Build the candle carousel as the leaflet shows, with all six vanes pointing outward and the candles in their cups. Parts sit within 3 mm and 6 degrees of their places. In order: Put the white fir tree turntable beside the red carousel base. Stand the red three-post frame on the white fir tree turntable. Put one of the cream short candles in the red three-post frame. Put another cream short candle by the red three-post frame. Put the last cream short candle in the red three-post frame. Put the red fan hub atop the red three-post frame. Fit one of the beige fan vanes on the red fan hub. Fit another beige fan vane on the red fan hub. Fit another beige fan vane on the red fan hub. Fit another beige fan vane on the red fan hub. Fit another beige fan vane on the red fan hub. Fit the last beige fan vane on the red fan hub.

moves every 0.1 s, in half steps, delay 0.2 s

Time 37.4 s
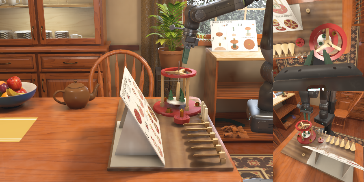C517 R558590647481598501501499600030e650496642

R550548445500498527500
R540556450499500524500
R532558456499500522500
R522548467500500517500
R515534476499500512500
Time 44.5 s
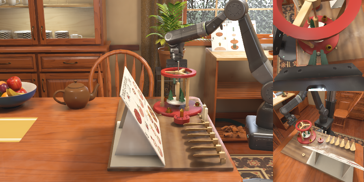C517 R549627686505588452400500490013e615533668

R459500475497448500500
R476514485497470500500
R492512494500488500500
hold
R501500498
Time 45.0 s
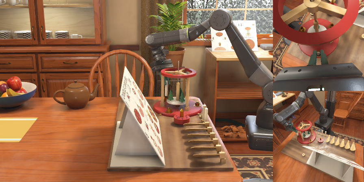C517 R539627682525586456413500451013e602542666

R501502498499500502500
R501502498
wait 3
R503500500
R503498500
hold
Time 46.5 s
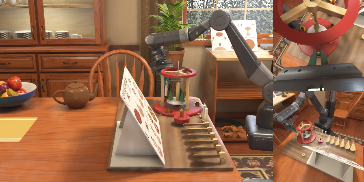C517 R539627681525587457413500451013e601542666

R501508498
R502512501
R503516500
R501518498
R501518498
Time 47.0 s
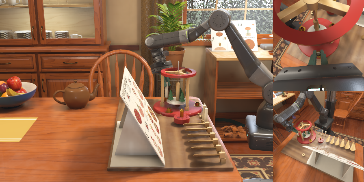C517 R539629681525586456413500451013e600543666

R503518500
R503512500
hold
hold
R501502498500500500511
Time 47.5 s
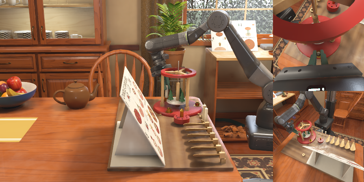C517 R540633681525586456413500451013e599544667

hold
hold
hold
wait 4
R496488509500500500506
R493474520500502500500
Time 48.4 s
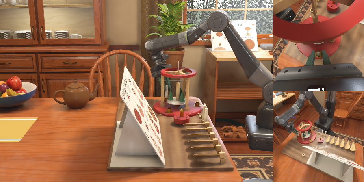C517 R539633681525586456413500451024e599544666

R501466528502514501500
R519464531502530501500
R547478524502552501500
R571494515503570502500
R579500504506578502500
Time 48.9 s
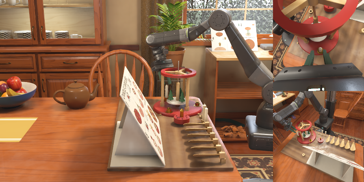C517 R540626687520587454408500461030e603541669

R578502495507578500500
R575502486507576498500
R574502477508576496500
R570502465509578494500
R565502456508578493500
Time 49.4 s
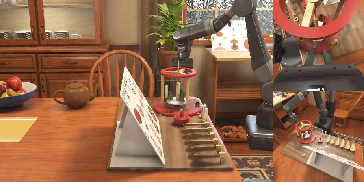C517 R562626686483589458408500538030e637522660

R556502447506576495500
R548502441505576494500
R536500437501570496500
R524502441501562498500
R516502437500554500500
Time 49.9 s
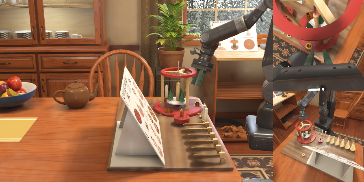C517 R577626674466592482452500588030e661517647

R510500423498546503500
R504500411498536506500
R496498400497520508500
R489498393497508510500
R483500391498502509500
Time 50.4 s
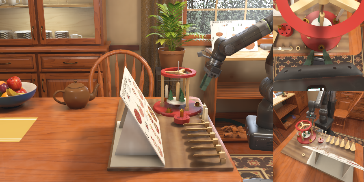C517 R581625654460592500497499600030e678518646

R482502390498500509500
R482506393498500506500
R484512404498500506500
R487524436
R493534472498500503500
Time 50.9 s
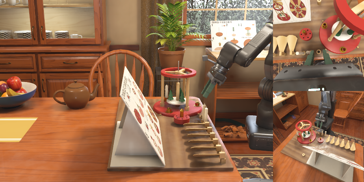C517 R576625621452588501501499600030e669517646

R496524495
R499510502
hold
hold
hold
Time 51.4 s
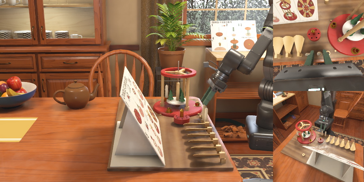C517 R575630615450586500501500600030e664517643

hold
hold
R499504502
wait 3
R500516500
R500530500
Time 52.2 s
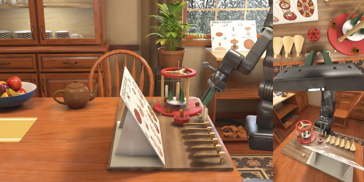C517 R575630615450587500501500600030e664517642

R500536500
R502532501
R502520501500498500500
hold
hold
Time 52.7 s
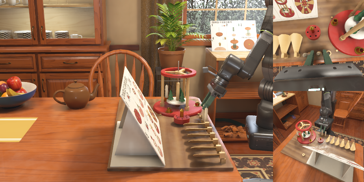C517 R575636615450587500501500600030e659518639

R500504500500500500470
R500504500
hold
hold
hold
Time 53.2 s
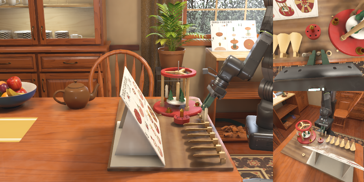C517 R575637615450587500500500600013e658518638

hold
R499488502
R500472507
R505466531
R507464562
R506470586
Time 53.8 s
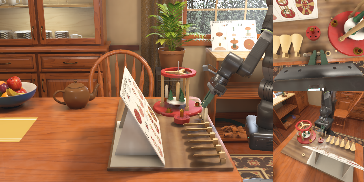C517 R575633616450587500500500600013e661517640

R504478600
R505486605
R503490607
R497492605503502500500
R491494597
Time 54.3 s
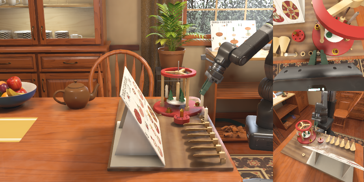C517 R577626642450587499499501600013e676517647

R491506570
R494516538
R497514518
hold
hold
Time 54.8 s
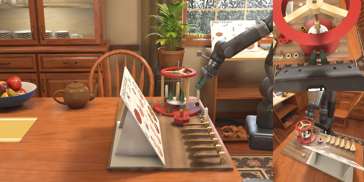C517 R575626660450587500500500600013e674517644

hold
R498508499
R498512499499502502500
R498514499
R500514500
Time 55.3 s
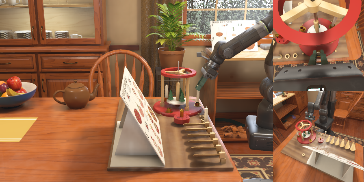C517 R575627660450587500500500600013e673517644

R500518500
R500520500
R500520500
R500518500
R500512500
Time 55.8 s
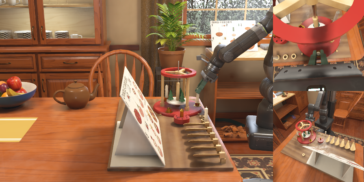C517 R575632660450586500501500600013e668517644

hold
hold
R500502500500500500511
hold
hold
hold
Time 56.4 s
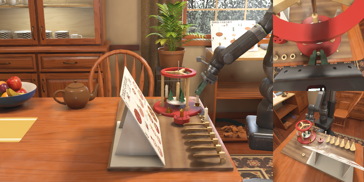C517 R575633660450586500501500600013e667517644

hold
hold
R510492500500500500506
R521480498
R529468491500502500500
R530464480500506500500
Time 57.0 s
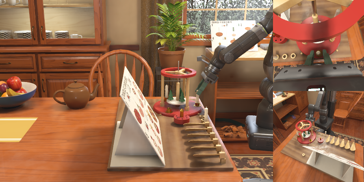C517 R576632660450586500501500600030e669517644

R516476457500514500500
R497492436500522500500
R488500422500526500500
R488502412500528500500
R487504406498530499500
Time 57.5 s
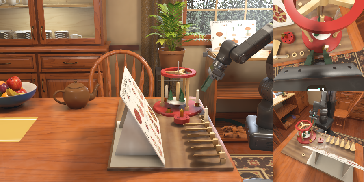C517 R580625649450586507514500599030e681518648

R487502403497532500500
R488502402497532500500
R488504402498532499500
R490508406498532499500
R492512410498532499500
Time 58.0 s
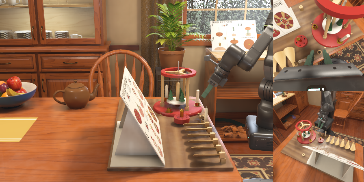C517 R577624623454586522543500590030e668517645

R493518428498528499500
R497528460500520500500
R501528488500512500500
hold
R500504503
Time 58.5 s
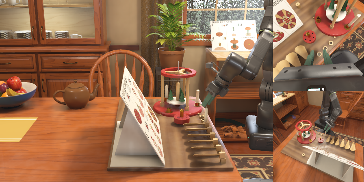C517 R575629605461586533564500576030e652520627

hold
hold
R499518502497500500500
R499532502
R500536503
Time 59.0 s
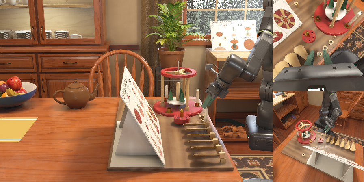C517 R575630605461586533564500576030e652520627

R500532503
R500522503
hold
hold
R500500500500500500470
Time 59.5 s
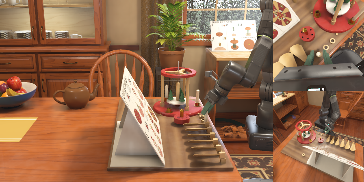C517 R575637605461587532565501576030e648521623

hold
hold
hold
hold
hold
hold
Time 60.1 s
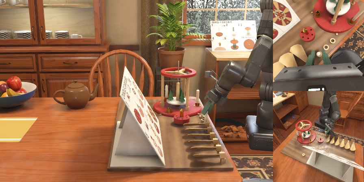C517 R575637605461587532565500576013e648521623

hold
R500488503
R500474503
R499462504498502499500
R495456514500510500500
R479460539500532500500
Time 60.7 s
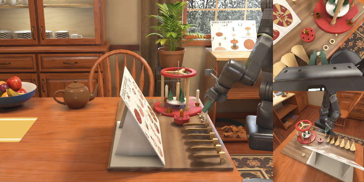C517 R575634605461587532564501576013e649520625

R463472564500554500500
R452484576500566500500
R449492576503570500500
R442496572503570500500
R435498564502570501500
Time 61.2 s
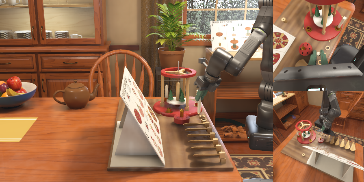C517 R568625617476587542587501548012e646520628

R431500556502572501500
R427502548500572500500
R426504543500568500500
R433506540500562500500
R454512528502542501500
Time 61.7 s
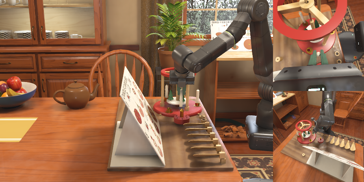C517 R550624634509587548598500482012e622529624

R479518515502520501500
R496514505500508500500
hold
R502502501
hold
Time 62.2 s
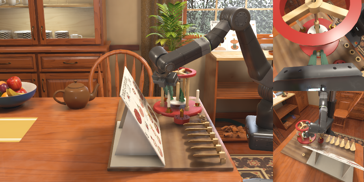C517 R539627640525587543586500450012e607537625

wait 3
R504500501
hold
hold
R502500501
hold
R503502502502500501500
R503508502
R502510501503500500500
